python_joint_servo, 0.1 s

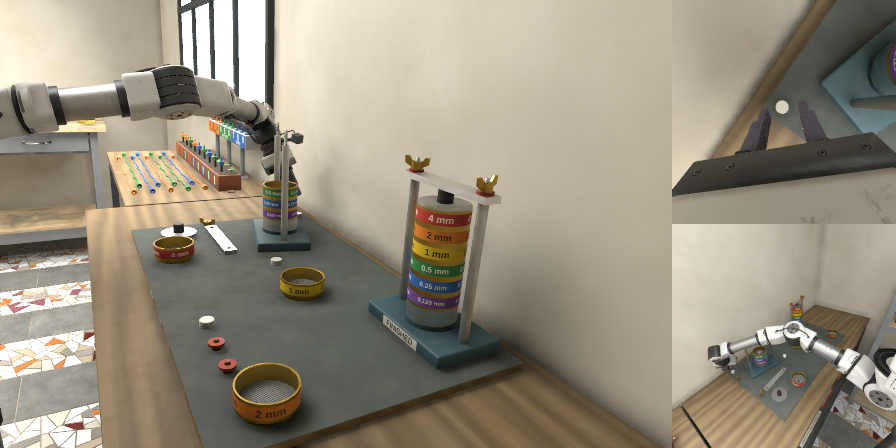R joints -9 101 -112 60 -97 79 -83, 859 345 939, 40 -20 -89, -45 -89 0, 40. Torso joints 674. Base. Camera 698 -916 1264, 21 93 -30, 98 -20 5
arm.servo_j([-0.151, 1.759, -1.955, 1.052, -1.685, 1.376, -1.449])
arm.gripper.move(0.040)
torso.move(0.674)
base.move(0.000, 0.000, 0.000)

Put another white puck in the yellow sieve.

arm.servo_j([-0.170, 1.747, -1.965, 1.011, -1.702, 1.362, -1.472])
